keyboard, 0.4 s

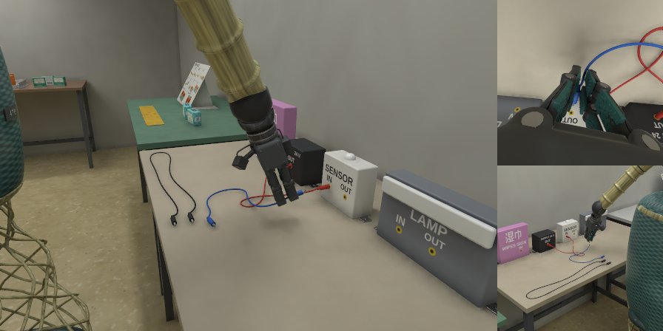R 85 328 699, 35 93 10, -16 -5 99, 10. Base. Camera 400, 0 35 94, 100 0 0

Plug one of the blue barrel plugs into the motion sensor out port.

> d46 f7 s3 k6 q10 j11 x10
